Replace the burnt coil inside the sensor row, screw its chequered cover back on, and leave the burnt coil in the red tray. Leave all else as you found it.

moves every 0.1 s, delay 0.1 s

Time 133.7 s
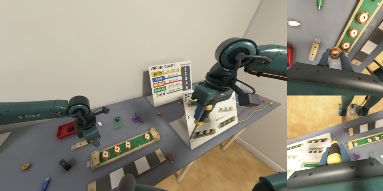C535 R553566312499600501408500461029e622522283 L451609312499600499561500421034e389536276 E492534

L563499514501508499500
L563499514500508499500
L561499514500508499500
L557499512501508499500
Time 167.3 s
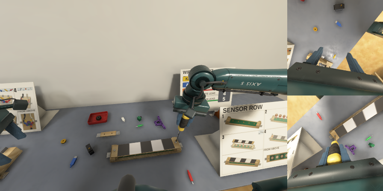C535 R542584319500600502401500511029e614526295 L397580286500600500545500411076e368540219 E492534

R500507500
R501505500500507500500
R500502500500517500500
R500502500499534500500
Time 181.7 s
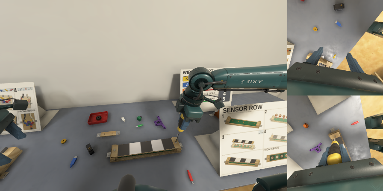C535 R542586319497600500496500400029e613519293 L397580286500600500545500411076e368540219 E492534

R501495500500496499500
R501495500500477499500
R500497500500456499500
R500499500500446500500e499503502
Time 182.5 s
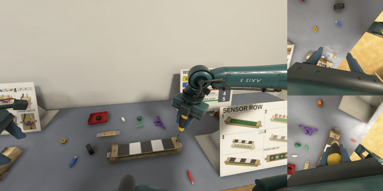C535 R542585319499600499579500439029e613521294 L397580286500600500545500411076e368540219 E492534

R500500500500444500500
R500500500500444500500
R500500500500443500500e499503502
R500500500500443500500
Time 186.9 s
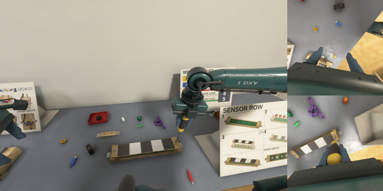C535 R542583319500600499600500495029e613522294 L397580286500600500545500411076e368540219 E492534

R483485498500473500500
R476493497500461500500e481492515
R471498496500453501500e479494517
R469500496500450502500e478497518
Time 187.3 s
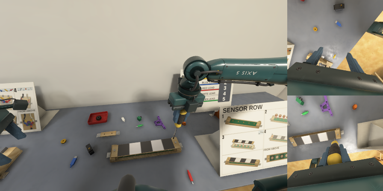C535 R535578318500600499592500538029e605519300 L397580286500600500545500411076e368540219 E492534

R469500496501449502500e477500518
R469500496501449501500e476500518
R469500496501449501500e474501517
R469500496500449501500e474502516
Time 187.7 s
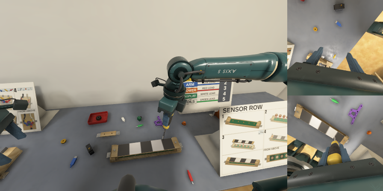C535 R521578316500600499541501591029e594519307 L397580286500600500545500411076e368540219 E492534

R470500496500449501500e473503515
R470500496501449501500e473504514
R469500495501449501500e472506514
R469500495501448501500e471505512
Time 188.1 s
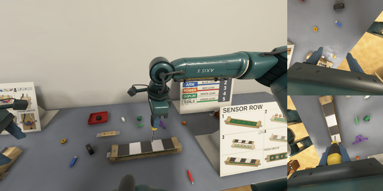C535 R509578314499600499468500595029e582521313 L397580286500600500545500411076e368540219 E492534

R469500496501448501500
R470500497501449501500
R470500496501449500500
R469500496501449500500
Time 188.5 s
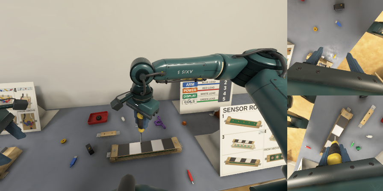C535 R496578312499600500412499547029e569523317 L397580286500600500545500411076e368540219 E492534

R469500496501449501500e470505505
R469500496501449501500e470503503
R470500496501448501500
R469500496502448500500
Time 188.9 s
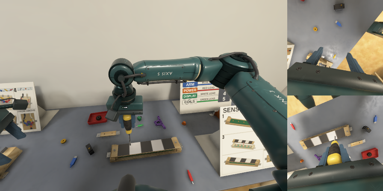C535 R482578309499600500403499474029e556526318 L397580286500600500545500411076e368540219 E492534

R470500496502449500500
R471500495501451500500
R473499496501454501500
R478500497501464500500
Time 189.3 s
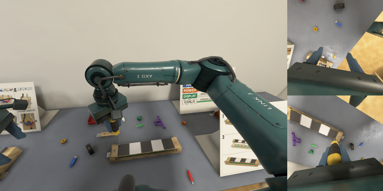C535 R471578308499600500439499421029e546528318 L397580286500600500545500411076e368540219 E492534

R485500498501475500500
R492499499501487500500
R498499500500495501500
hold
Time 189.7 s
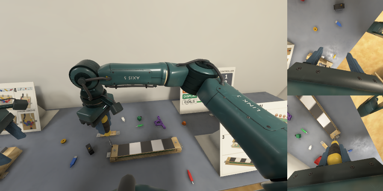C535 R464578306499600501474500403029e539529317 L397580286500600500545500411076e368540219 E492534

hold
R502506500500493500500
R503511501500486500500
R503513501500486500500
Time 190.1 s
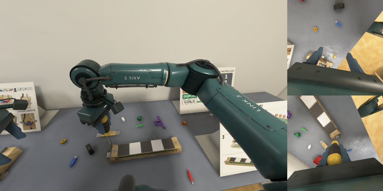C535 R465579307498600500482500402029e541531317 L397580286500600500545500411076e368540219 E492534

R503511500500489500500
R502508500
R501507500500498499500
R500506500
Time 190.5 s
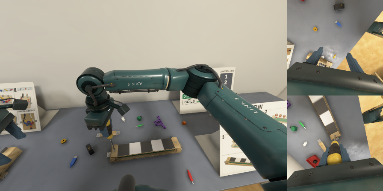C535 R466583307498600500495500400029e541533318 L397580286500600500545500411076e368540219 E492534

R500506500
R500504500500500500500
hold
hold
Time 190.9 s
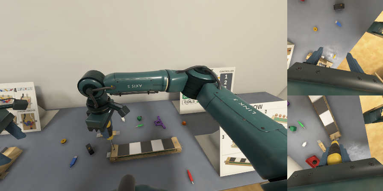C535 R466585307498600500496500400029e541534318 L397580286500600500545500411076e368540219 E492534

R500503500500507500500
R500504500500516500500
R500504500500523500500
R500504500500528500500
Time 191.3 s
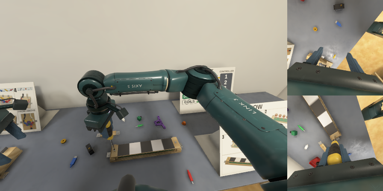C535 R466585307498600500476500403029e541534318 L397580286500600500545500411076e368540219 E492534

R500504501500539500500
R500504501500550500500e499494499
R500504501500556500500e500493499
R500504501500558500500e500494499
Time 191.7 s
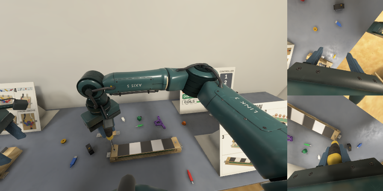C535 R466585307498600501421500438029e541531318 L397580286500600500545500411076e368540219 E492534

R500504501500558500500e499495499
R500504501500558500500e497493498
R501504500501558500500e497493498
R501504500501557500500
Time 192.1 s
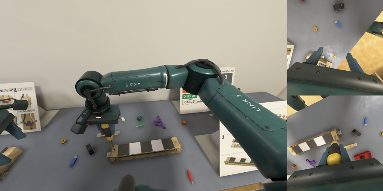C535 R466585307500600502400500507029e540529317 L397580286500600500545500411076e368540219 E492534

R501504501500557500500
R501504501500558500500
R500504501501558499500
R500504501501558499500
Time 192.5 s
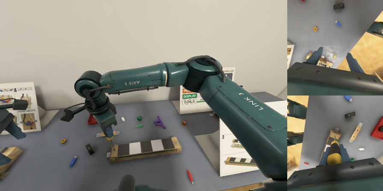C535 R466585307501600501446500584029e539526316 L397580286500600500545500411076e368540219 E492534

R501504501500558499500
R501504501501557500500
R501504501501557499500e499489497
R501504501501558499500
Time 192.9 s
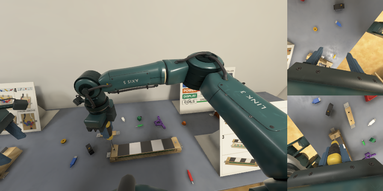C535 R466585307502600499526500597029e539523315 L397580286500600500545500411076e368540219 E492534

R501504501501558499500
R501504500501558499500
R501504501500558499500
R501504501500558499500
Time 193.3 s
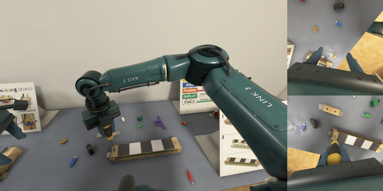C535 R466585307501600498589500545029e539519314 L397580286500600500545500411076e368540219 E492534

R501504500500557499500
R500504500501557499500e497485493
R500504500500557499500
R500504501500558499500
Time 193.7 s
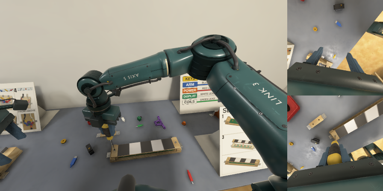C535 R466585307499600498597500474029e539515313 L397580286500600500545500411076e368540219 E492534

R501503501500558499500
R501503501500554499500
R501503501500534499500
R500503500501513499500
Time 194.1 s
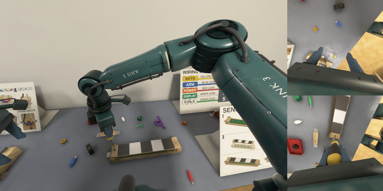C535 R466585307498600498551499414029e539509310 L397580286500600500545500411076e368540219 E492534

hold
hold
R501499501
R501496501500497500500
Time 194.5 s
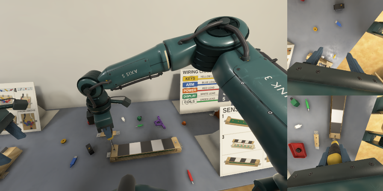C535 R466585307498600499547500412029e538508309 L397580286500600500545500411076e368540219 E492534

R501495501500478499500
R500497500500456499500
R500500500500445500500
R500500500500444500500
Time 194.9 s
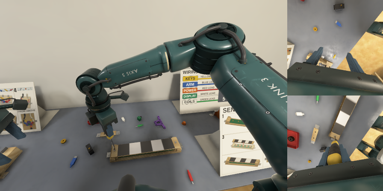C535 R466584307500600498579499439029e539510310 L397580286500600500545500411076e368540219 E492534

R501500500500444500500
R500500500500443500500
R500500500500443500500
R500500499500444500500
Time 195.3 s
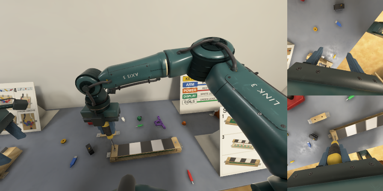C535 R466584307502600498596499527029e539517313 L397580286500600500545500411076e368540219 E492534

R500500500500444500500
R500500500500443500500
R500500500500443500500
R500500500500443500500
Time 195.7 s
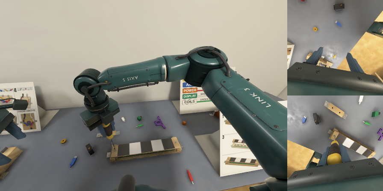C535 R466584307503600500545499589029e539522315 L397580286500600500545500411076e368540219 E492534

R500500500500443500500
R500500500500443500500
R500500500500444500500
R500500500500444500500e500503501
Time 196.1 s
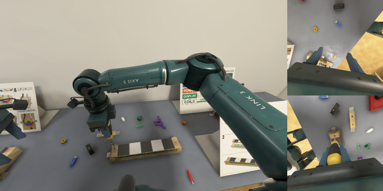C535 R466584307502600501473499596029e539525316 L397580286500600500545500411076e368540219 E492534

R500500500500443500500
R500500501500443500500
R499500500500443499500
R499500500500443499500
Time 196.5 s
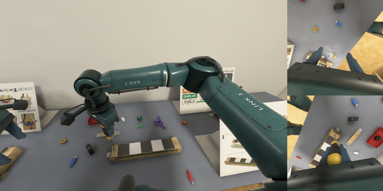C535 R466584307500600502411499545029e540527316 L397580286500600500545500411076e368540219 E492534

R500500500500444500500
R500500500500446500500
R500500500500459500500
R499500499500474500500
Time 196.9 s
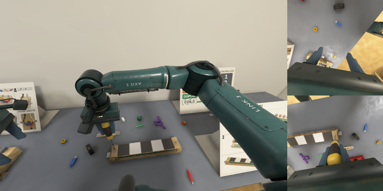C535 R466584307499600502407500463029e541531317 L397580286500600500545500411076e368540219 E492534

R500503500500488500500
R500506500500498500500
R500506500500513500500
R500503500500527500500
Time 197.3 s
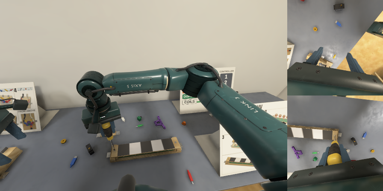C535 R466585307499600502408500460029e541532318 L397580286500600500545500411076e368540219 E492534

R500503500500541500500
R500503500500551500500
R500503500500556500500
R501503501500558500500
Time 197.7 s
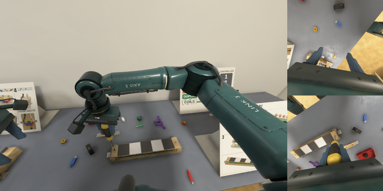C535 R466585307500600502401500516029e540530317 L397580286500600500545500411076e368540219 E492534

R501503501500558500500e498492498
R501503501501558500500
R500503500501558499500
R500503501501558499500
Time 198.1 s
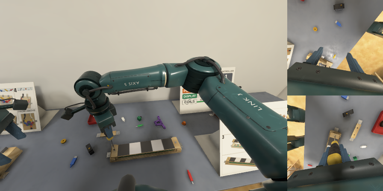C535 R466585307502600501455500589029e539527316 L397580286500600500545500411076e368540219 E492534

R501503501500558500500
R501503501501558500500
R501503500501558499500
R500503500501558499500e499489497
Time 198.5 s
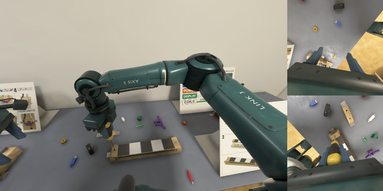C535 R466585307502600499526500597029e539525316 L397580286500600500545500411076e368540219 E492534

R501503501501558499500
R501503501501558499500
R501503501501557499500
R501503501501558499500
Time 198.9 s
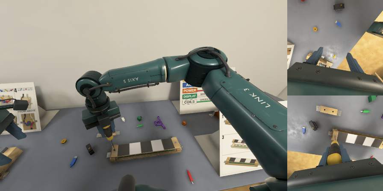C535 R466585307501600498593500536029e539520314 L397580286500600500545500411076e368540219 E492534

R501503501500558499500
R501503501500558499500
R501503501501558499500e498484493
R501503500501558499500
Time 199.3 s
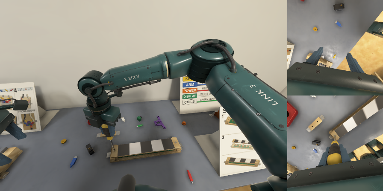C535 R466585307499600497589500455029e539515313 L397580286500600500545500411076e368540219 E492534

R500503501500558499500
R500503501500554499500
R501503501500534499500
R501503500501513499500
